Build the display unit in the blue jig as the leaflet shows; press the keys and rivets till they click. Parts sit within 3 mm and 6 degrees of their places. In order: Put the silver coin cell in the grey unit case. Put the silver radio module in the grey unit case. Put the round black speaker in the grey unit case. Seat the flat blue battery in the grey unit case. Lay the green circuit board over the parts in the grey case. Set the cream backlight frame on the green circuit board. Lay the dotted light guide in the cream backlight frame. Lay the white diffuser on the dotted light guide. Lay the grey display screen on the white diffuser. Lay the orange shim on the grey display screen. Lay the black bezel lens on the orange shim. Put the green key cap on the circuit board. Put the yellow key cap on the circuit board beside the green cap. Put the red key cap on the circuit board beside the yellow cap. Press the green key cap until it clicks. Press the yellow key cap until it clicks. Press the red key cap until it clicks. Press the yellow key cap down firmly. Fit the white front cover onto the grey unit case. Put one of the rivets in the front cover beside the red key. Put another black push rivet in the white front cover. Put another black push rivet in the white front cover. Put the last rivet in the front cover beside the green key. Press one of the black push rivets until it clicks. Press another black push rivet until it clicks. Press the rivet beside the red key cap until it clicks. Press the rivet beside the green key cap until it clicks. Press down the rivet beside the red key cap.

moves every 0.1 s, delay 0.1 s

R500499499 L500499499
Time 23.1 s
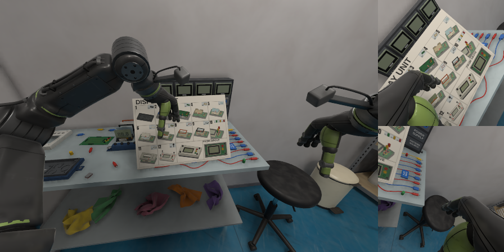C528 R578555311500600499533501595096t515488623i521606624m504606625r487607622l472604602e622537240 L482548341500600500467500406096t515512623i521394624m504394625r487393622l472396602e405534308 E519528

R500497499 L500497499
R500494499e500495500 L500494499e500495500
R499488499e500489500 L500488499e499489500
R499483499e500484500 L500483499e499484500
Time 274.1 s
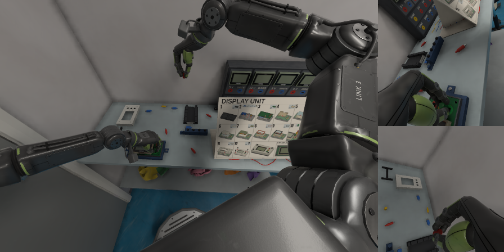C550 R492561368500600500426500567004t515537625i524553625m506557626r490543556l478542551e581525322 L457634326502600504423504437004t514463624i523447625m507442625r490457556l478458551e387559260 E475549

hold
L499500498
hold
L500500500
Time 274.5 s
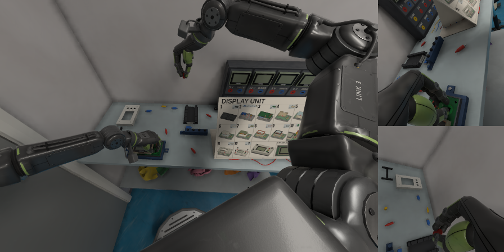C550 R492561368500600500426500567004t515537625i524553625m506557626r490543556l478542551e581525322 L457634326502600504423504437004t514463624i523447625m505442625r490457556l478458551e387559260 E475549

hold
L499500499
L498500498
L498500496
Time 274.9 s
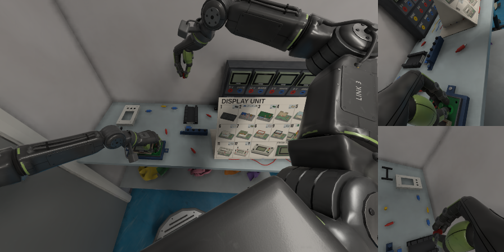C550 R492561368500600500426500567004t515537625i524553625m506557626r490543556l478542551e581525322 L457634326502600504423504437004t514463624i523447625m505442625r490457556l478458551e387559260 E475549

L499500495
L501500496
L502499498t500491497i500501499
L503498500t500493498m500507497
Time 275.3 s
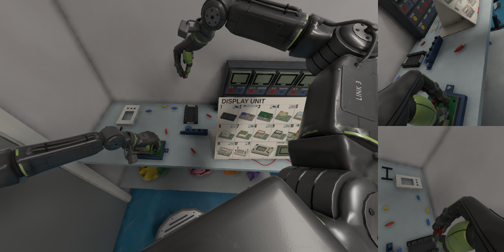C550 R492561368500600500426500567004t515537625i524553625m506557626r490543556l478542551e581525321 L457634325502600504423504436004t514463624i523448625m505442625r490457556l478458551e387559259 E475549

L502498501
L501498502
L500499501t500493498m501504499
L499499499t500494498m501503499r500500501
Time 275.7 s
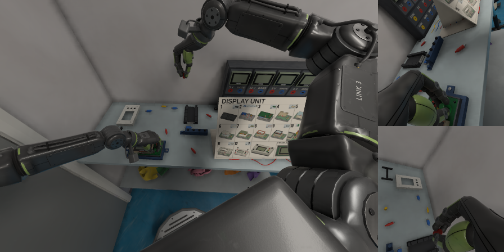C550 R492561368500600500426500567004t515537625i524553625m506557626r490543556l478542551e581525322 L457634326502600504423504437005t514464625i523448624m506443625r490457556l478458551e387559260 E475549

L499500498t499492497m500504498l501500501
Lt500491497m500505498
hold
Lr500500499
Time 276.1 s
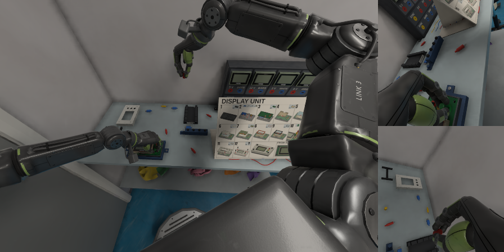C550 R492561368500600500426500567004t515537625i524553625m506557626r490543556l478542551e581525321 L457634326502600504423504437005t514464624i523447624m507442625r490457557l479458552e387559259 E475549

Ll500500499
hold
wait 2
Lt500493498m499504498
Lt500498499i500501500m500501499
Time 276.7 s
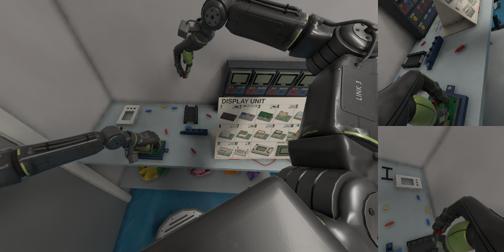C550 R492561368500600500426500567004t515537625i524553625m506557626r490543556l478542551e581525322 L457634326502600504423504437005t514464624i523447624m507442625r490458556l478458551e387559259 E475549

Lt500501500i500499500m500499500
Lt500503500i500497500m501497500
Lt500504500i500495500m500496500
Li500496500
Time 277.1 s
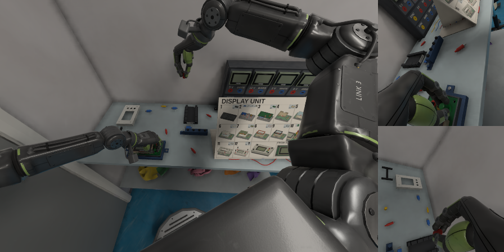C550 R492561368500600500426500567004t515537625i524553625m506557626r490543556l478542551e581525321 L457634326502600504423504437008t514466624i523446624m507440625r490458556l478458551e387559259 E475549

Lt500501500i500496500m500499500r500501502l500501501
Li500496500l500501503
Lt501501500i500496501m500499500r500502506l500501503
L501498499i500497501r500501504l501501506
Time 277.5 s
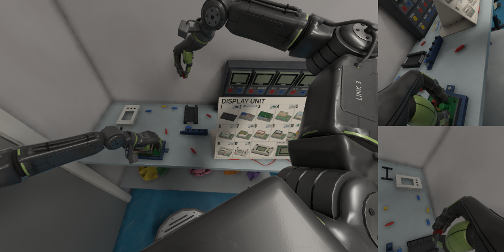C550 R492561368500600500426500567004t515537625i524553625m506557626r490543556l478542551e581525321 L457634326502600504423504437014t514468624i523441624m507438625r490458558l478459552e387559259 E475549

Lt501502500i500497501
Lr500500502
L500498499t500501500r500500502l500500502
Rt499512496 L500493499r500500502
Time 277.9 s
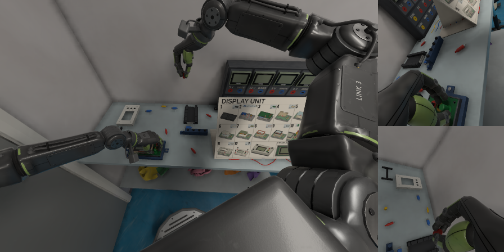C550 R492561368500600500426500567004t515537625i524553625m506557626r490543556l478542551e581525321 L457634326502600504423504437019t515470624i523437626m507437625r490460563l479460558e387559260 E475549

L500487499r500500502
L499483499r500500502
L500482499r500500502
L500487499
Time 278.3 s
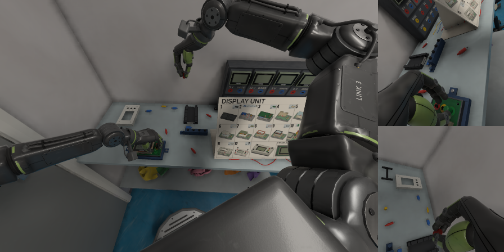C550 R492561368500600500426500567004t515537625i524553625m506557626r490543556l478542551e581525321 L457629326502600504423504437019t515470624i523437626m507437625r490460565l478460559e386556259 E475549

hold
hold
hold
L497500506t500503500i500497500m500497500
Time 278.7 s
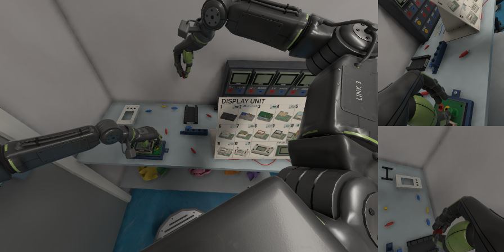C550 R492561368500600500426500567004t515537625i524553625m506557626r490543556l478542551e581525321 L457627326502600504423504437019t515470624i523437626m507437625r490460566l478460559e386555259 E475549

L493501516
L490501526t500502500
L488501534e514510513
L485502538e518512516
